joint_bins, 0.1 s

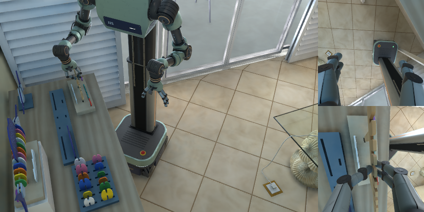R joints -22 26 123 32 -109 -119, 255 -294 181, -20 8 -98, -69 69 20, 1, tips 0 -4 143, 12 13 147, -12 13 147. L joints -27 12 138 11 -110 99, 260 260 219, 0 0 -100, 0 -100 0, 126, tips 0 75 145, 12 -74 147, -12 -74 147. Torso joints 918. Base. Camera 1342 720 1375, -65 -26 -72, -40 92 3

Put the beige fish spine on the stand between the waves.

128 127 128 127 128 128 0 128 128 128 128 128 128 128 128 128 128 129 128 129 128 129 255 128 128 128 128 128 128 128 128 128 128 128 128 128
